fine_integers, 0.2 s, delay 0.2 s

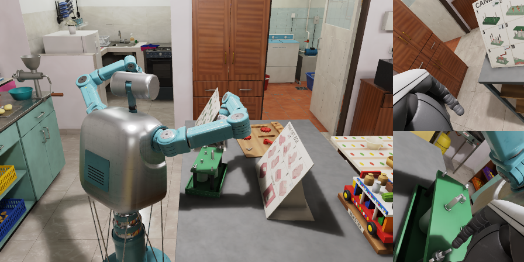R 394 -287 159, 0 1 -100, -100 5 0, 14, tips 15 25 125, 15 65 125, 6 43 74. L 499 327 284, 0 1 -100, -100 1 0, 15, tips 15 -25 124, 15 -68 125, 6 -44 74. Base. Camera -773 -1082 854, 71 57 -41, 63 -78 -1
39412,-28686,15918,-21578,22752,131,1378,1529,2523,12467,1530,6480,12541,620,4323,7372,49870,32688,28372,-22027,22317,19,1549,1478,-2547,12396,1531,-6835,12527,635,-4356,7413,0,0,0

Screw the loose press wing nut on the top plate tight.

39576,-29371,16019,-24513,19595,76,881,1539,3018,12446,1535,6157,12520,613,4343,7422,49845,32717,28309,-22036,22320,14,1547,1440,-2526,12397,1541,-6778,12503,596,-4356,7463,-16,-9,-2
